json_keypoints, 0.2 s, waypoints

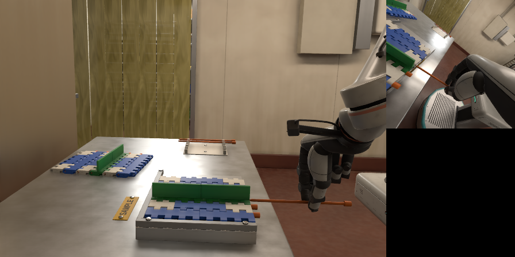R 390 185 37, 0 -19 -98, 1 -98 19, 3, tips 21 55 176, 30 79 175, 8 79 176, -14 57 94, -30 56 85. Base. Camera 612 892 315, 4 -98 -19, -100 -4 2
{"arm": {"points": [389.8, 207.1, 154.9, 390.2, 196.0, 34.9, 390.6, 173.5, 39.2], "thumb": [21.3, 54.7, 176.2], "index": [30.4, 78.9, 175.4], "middle": [7.8, 79.2, 176.3], "ring": [-14.1, 57.1, 94.0], "little": [-30.4, 55.7, 84.9]}, "base": [0.0, 0.0, 0.000]}

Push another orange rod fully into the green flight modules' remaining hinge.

{"arm": {"points": [394.6, 207.7, 155.3, 395.1, 195.3, 35.5, 395.4, 175.4, 39.3], "thumb": [22.3, 58.8, 175.3], "index": [31.0, 77.8, 175.2], "middle": [7.8, 77.8, 175.7], "ring": [-14.1, 57.1, 94.4], "little": [-30.0, 55.9, 85.0]}, "base": [0.0, -0.1, 0.000]}
